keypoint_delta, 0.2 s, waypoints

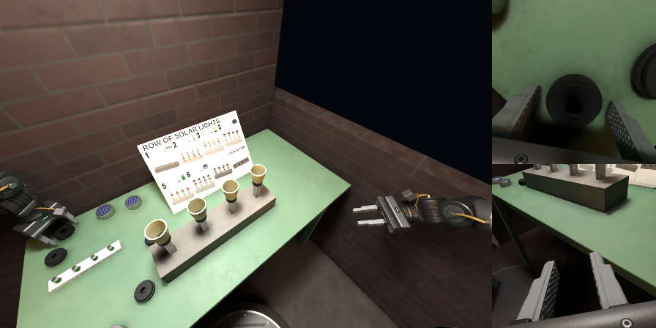R 391 564 302, -95 32 5, 2 -8 100, 35. L -678 640 286, 0 100 0, -22 -1 -97, 75. Base. Camera 663, 0 71 70, 100 0 0

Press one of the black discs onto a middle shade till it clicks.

R500500500 L500502500509500538491500463
